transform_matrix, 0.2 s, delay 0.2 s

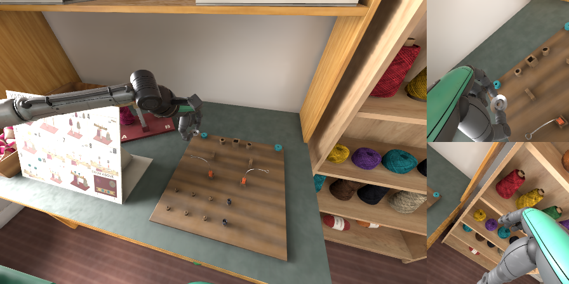R 352 -371 435, 0 1 -100, 100 0 0, 96, tips 15 -12 123, 21 106 124, 4 106 125, -13 107 122, -28 104 102. L 508 171 153, -2 -9 -100, -98 20 0, 15, tips 17 -26 107, 17 -66 108, 6 -45 64, -10 -42 58, -22 -42 52. Base. Head 12 39. Camera 126 18 508, 70 17 -70, 21 -98 -2
right matrix: 0.002 1.000 -0.001 0.352 1.000 -0.002 0.005 -0.371 0.005 -0.001 -1.000 0.435; gripper: 0.096; thumb: 0.015 -0.012 0.123; index: 0.021 0.106 0.124; middle: 0.004 0.106 0.125; ring: -0.013 0.107 0.122; little: -0.028 0.104 0.102
left matrix: -0.195 -0.981 -0.016 0.508 -0.977 0.196 -0.090 0.171 0.091 -0.001 -0.996 0.153; gripper: 0.015; thumb: 0.017 -0.026 0.107; index: 0.017 -0.066 0.108; middle: 0.006 -0.045 0.064; ring: -0.010 -0.042 0.058; little: -0.022 -0.042 0.052
base: 0.000 0.000 0.000
head: 0.214 0.675

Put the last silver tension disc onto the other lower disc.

left matrix: 0.149 -0.989 0.011 0.556 -0.985 -0.149 -0.082 0.254 0.082 0.002 -0.997 0.194; gripper: 0.000; thumb: 0.017 -0.028 0.105; index: 0.018 -0.062 0.106; ring: -0.010 -0.041 0.058; little: -0.021 -0.042 0.052
head: 0.217 0.675
